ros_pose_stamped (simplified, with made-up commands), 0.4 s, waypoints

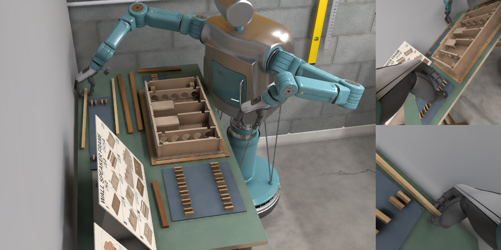R 595 -481 10, 0 0 -100, 83 -56 0, 22, tips 15 28 125, 21 66 126, 4 64 125. L 422 333 174, 0 0 -100, -64 77 0, 22, tips 15 -28 125, 21 -65 126, 4 -65 125. Base. Camera 1522 1116 1197, -56 -56 -61, -71 70 1
right_pose: {position: {x: 0.5950, y: -0.4811, z: 0.0101}, orientation: {x: 0.883, y: 0.469, z: 0.000, w: 0.001}}
right_gripper: {position: 0.0219}
right_thumb: {thumb_x: 0.0145, thumb_y: 0.0279, thumb_z: 0.1246}
right_index: {index_x: 0.0211, index_y: 0.0656, index_z: 0.1259}
right_middle: {middle_x: 0.0037, middle_y: 0.0641, middle_z: 0.1254}
left_pose: {position: {x: 0.4218, y: 0.3333, z: 0.1740}, orientation: {x: 0.342, y: -0.940, z: -0.001, w: 0.000}}
left_gripper: {position: 0.0223}
left_thumb: {thumb_x: 0.0151, thumb_y: -0.0281, thumb_z: 0.1246}
left_index: {index_x: 0.0209, index_y: -0.0654, index_z: 0.1255}
left_middle: {middle_x: 0.0044, middle_y: -0.0653, middle_z: 0.1251}
base: {forward: 0.0000, left: 0.0000, turn_left: 0.000}

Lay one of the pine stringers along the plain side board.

right_pose: {position: {x: 0.5941, y: -0.4820, z: 0.0067}, orientation: {x: 0.884, y: 0.468, z: -0.001, w: 0.000}}
right_gripper: {position: 0.0106}
right_thumb: {thumb_x: 0.0154, thumb_y: 0.0338, thumb_z: 0.1245}
right_index: {index_x: 0.0211, index_y: 0.0598, index_z: 0.1253}
right_middle: {middle_x: 0.0037, middle_y: 0.0587, middle_z: 0.1254}
left_pose: {position: {x: 0.4220, y: 0.3328, z: 0.1738}, orientation: {x: 0.341, y: -0.940, z: -0.004, w: 0.000}}
left_gripper: {position: 0.0222}
left_thumb: {thumb_x: 0.0150, thumb_y: -0.0282, thumb_z: 0.1248}
left_index: {index_x: 0.0215, index_y: -0.0652, index_z: 0.1258}
left_middle: {middle_x: 0.0044, middle_y: -0.0658, middle_z: 0.1253}
base: {forward: 0.0003, left: 0.0003, turn_left: 0.000}
